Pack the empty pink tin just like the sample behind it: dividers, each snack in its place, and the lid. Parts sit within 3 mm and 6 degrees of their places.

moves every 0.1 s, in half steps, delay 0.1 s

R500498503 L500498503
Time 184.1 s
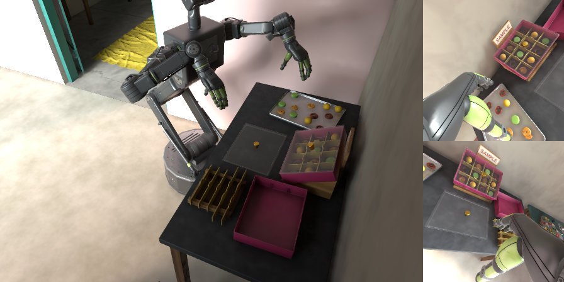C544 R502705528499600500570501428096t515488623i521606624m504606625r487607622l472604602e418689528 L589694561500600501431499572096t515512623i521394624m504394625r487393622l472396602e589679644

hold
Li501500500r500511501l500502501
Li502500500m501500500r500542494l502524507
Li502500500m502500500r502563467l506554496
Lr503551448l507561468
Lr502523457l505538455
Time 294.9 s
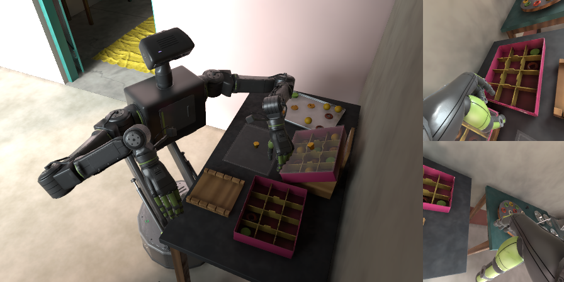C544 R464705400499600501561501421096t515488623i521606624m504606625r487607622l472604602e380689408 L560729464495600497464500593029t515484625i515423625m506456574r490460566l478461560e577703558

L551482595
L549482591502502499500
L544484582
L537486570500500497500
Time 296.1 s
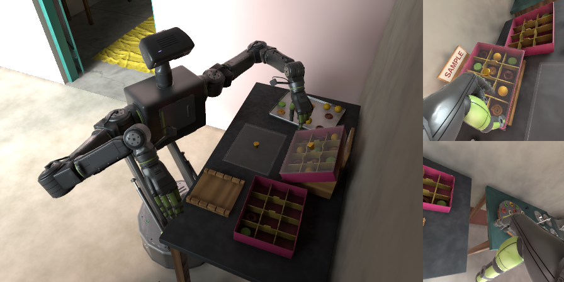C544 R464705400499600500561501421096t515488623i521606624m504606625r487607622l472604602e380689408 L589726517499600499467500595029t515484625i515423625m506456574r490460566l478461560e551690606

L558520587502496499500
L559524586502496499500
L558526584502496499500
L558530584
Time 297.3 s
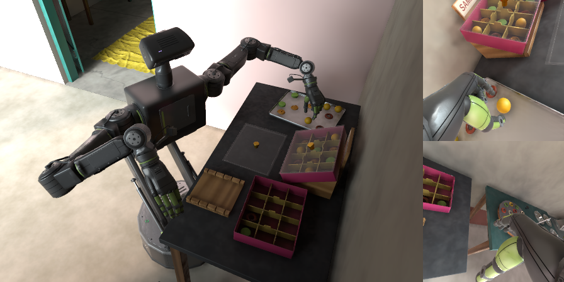C544 R464705400499600500561501421096t515488623i521606624m504606625r487607622l472604602e380689408 L616749556500600500462500593029t515484625i515423625m506456574r490460566l478461560e543691612

hold
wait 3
L498498494
hold
hold
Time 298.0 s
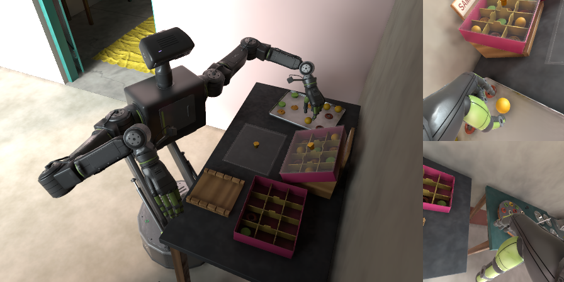C544 R464705400499600500561501421096t515488623i521606624m504606625r487607622l472604602e380689408 L615750555500600500462500592029t515484625i515423625m506456574r490460566l478461560e544691612

hold
L499508498
L499518498
L499522498
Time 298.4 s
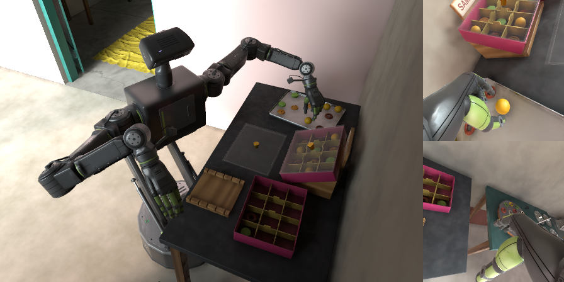C544 R464705400499600500561501421096t515488623i521606624m504606625r487607622l472604602e380689408 L615751555500600500462500593029t515484625i515423625m506456574r490460566l478461560e544691612

L499522498t500496500i500504500
L499516498t500495499m500500499r500500499l501500499
L499508498t500497500m499500500r499500500l501500500
L497504500t500495499i500504499m500500499r500500499
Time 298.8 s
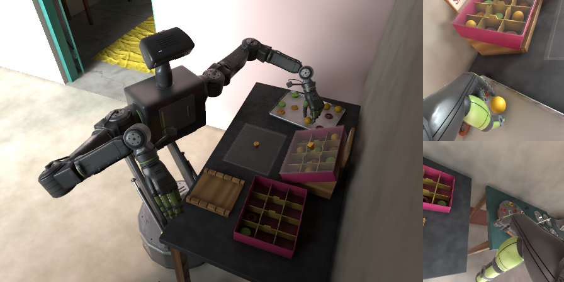C544 R464705400499600500561501421096t515488623i521606624m504606625r487607622l472604602e380689408 L615756555500600500462500593024t516480624i515426625m506456574r490460566l479461559e545692611

Lt499500500i500501500m500500501r500500501
hold
Lt500497500i500503500
Lt500496500i500505500
Lt500496500
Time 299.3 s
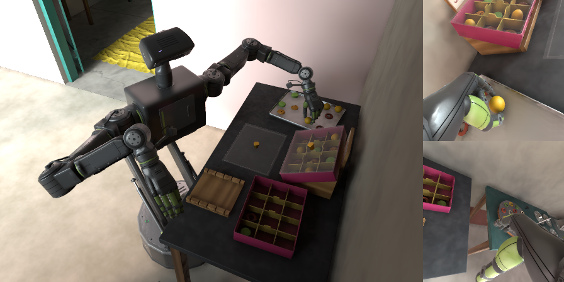C544 R464705400499600500561501421096t515488623i521606624m504606625r487607622l472604602e380689408 L615756555500600500462500593020t515477624i515429625m506456575r490460567l479461560e544692612

Lt500499500i500501500
Lt500497499i500503499m500500499r500500499
Lt500495499i500505499m500500497r500500497l500500498
Li500506499
Lt500495499m500500497r500500497l500500497
Lm500500497r500500497
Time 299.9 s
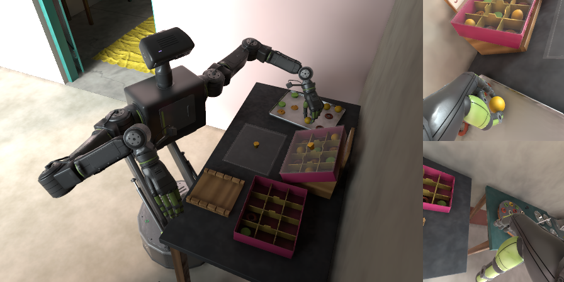C544 R464705400499600500561501421096t515488623i521606624m504606625r487607622l472604602e380689408 L615756555500600500462500593017t515476624i515431625m506456572r490460564l479461558e544692612

Lt501494499m500500497r500500497l500500498
Lm500500497l500499498
L499494498
L499480498t500495499m500500498r500499498l500499498
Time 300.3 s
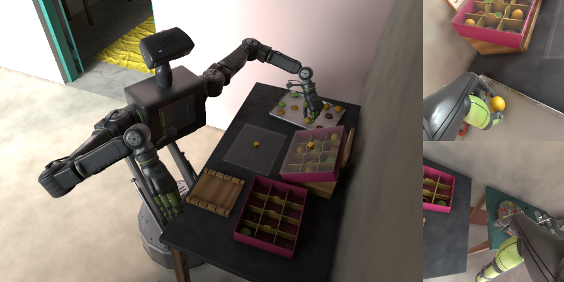C544 R464705400499600500561501421096t515488623i521606624m504606625r487607622l472604602e380689408 L615756555500600500462500593016t515475624i515431625m506456568r490460561l479460555e544692612

L498464497
L489446486e494500505
L477432470
L462430451
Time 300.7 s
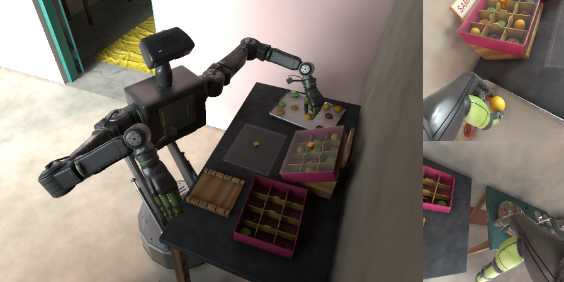C544 R464704400499600500561501421096t515488623i521606624m504606625r487607622l472604602e380689408 L613745552500600500462500592016t515475624i515431625m507456567r490459559l478459553e543691613

L451436437
L445444429
L444450425498502501500
L443458420
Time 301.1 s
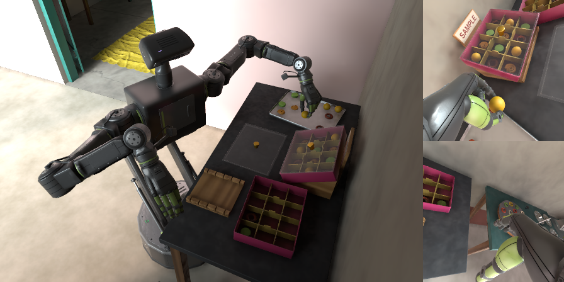C544 R464705400499600500561501421096t515488623i521606624m504606625r487607622l472604602e380689408 L603734539500600500462500592016t515475624i515431625m507456567r490459559l478459553e542689613

L442464416
L442472416
L441478414501502502500
L442484413
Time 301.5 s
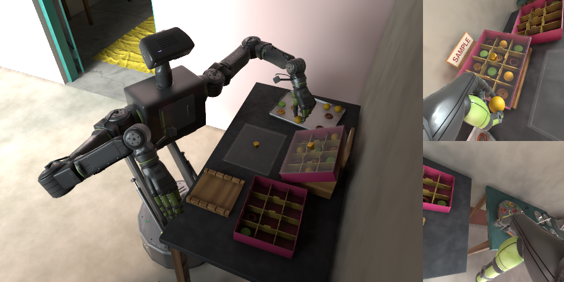C544 R464705400499600500561501421096t515488623i521606624m504606625r487607622l472604602e380689408 L591727521500600500463500593016t515475624i515431625m507456567r490459559l478459553e547688610

L444490412
L445494411
L445496411
L445494411
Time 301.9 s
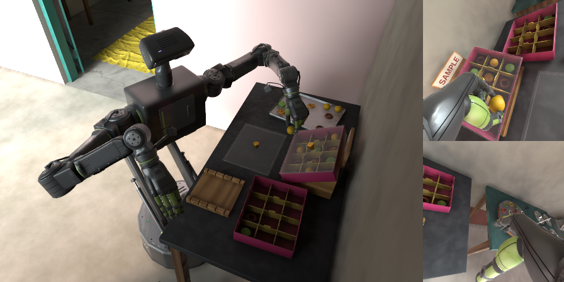C544 R464705400499600500561501421096t515488623i521606624m504606625r487607622l472604602e380689408 L578725499500600501463499593016t515475624i515431625m507456567r490459559l478459553e562694594

L443492410
L444490412e552526398
L444490412
L444490412
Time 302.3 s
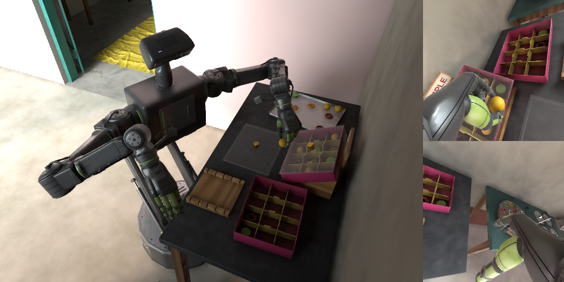C544 R464705400499600500561501421096t515488623i521606624m504606625r487607622l472604602e380689408 L568724481500600500463500593016t515475624i515431625m507456567r490459559l478459553e571699578

L444494412
L444500412500498500500
L443506415
L445514416
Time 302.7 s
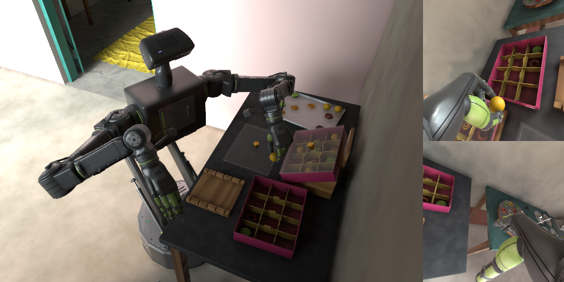C544 R464705400499600500561501421096t515488623i521606624m504606625r487607622l472604602e380689408 L556724461500600501462499592016t515475624i515431625m507456567r490459559l478459553e577702551

L448522417
L450532420497498500500t499495499i501505499r499499500e482510412
L453540427
L462548441
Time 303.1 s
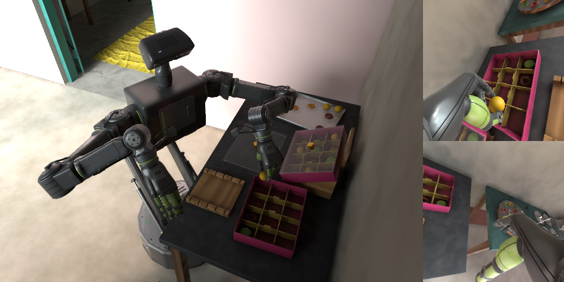C544 R464705400499600500561501421096t515488623i521606624m504606625r487607622l472604602e380689408 L544730442500600500461500592016t515475624i515431625m507456567r490459559l478459553e575705528

L474552460
L486542483
L496528498
L500514503
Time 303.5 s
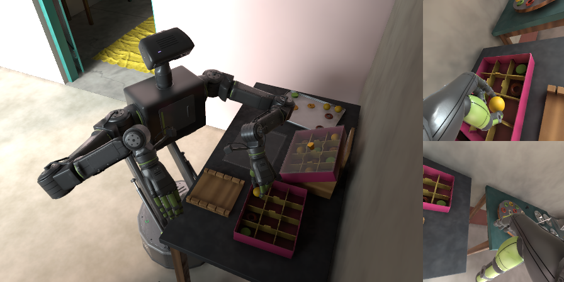C544 R464705400499600501561501421096t515488623i521606624m504606625r487607622l472604602e380689408 L539741434500600500461500592016t514475624i515431625m507456567r490458559l478459553e571711519

hold
hold
hold
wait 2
L502498506
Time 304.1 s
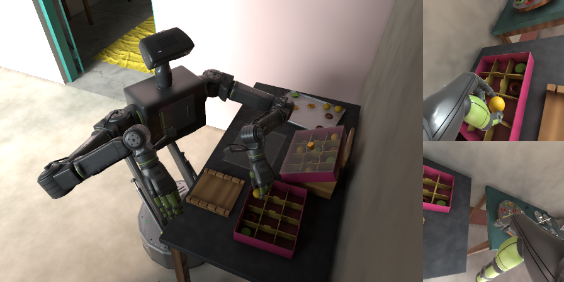C544 R464705400499600501561501421096t515488623i521606624m504606625r487607622l472604602e380689408 L539742434500600500461500592016t514475624i515431625m507456567r490458559l478459553e571711520

hold
Lt501495500
hold
hold
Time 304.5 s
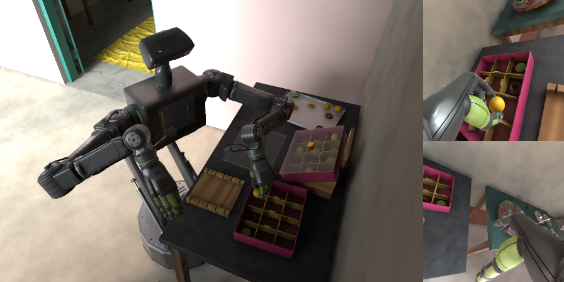C544 R464705400499600501561501421096t515488623i521606624m504606625r487607622l472604602e380689408 L540742435500600500461500592016t514475624i515431625m507456567r490458559l478459553e571711520

L500508503t501494499i500506499
L500522503
L501534502
L501538502
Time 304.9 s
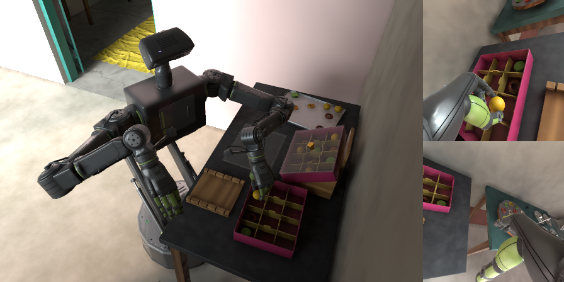C544 R464705400499600501561501421096t515488623i521606624m504606625r487607622l472604602e380689408 L540745435500600500461500592016t515475625i515432625m507456567r490458559l478459553e571713520

L500540503
L500538503
L500530503
L500520503
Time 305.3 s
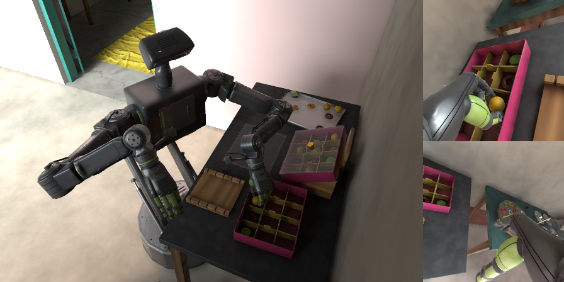C544 R464705400499600501561501421096t515488623i521606624m504606625r487607622l472604602e380689408 L540755435500600500461500592016t515475625i515432625m507456567r490458559l478459553e570718522

hold
L501500502
hold
hold
L500496503t500496499i501505499
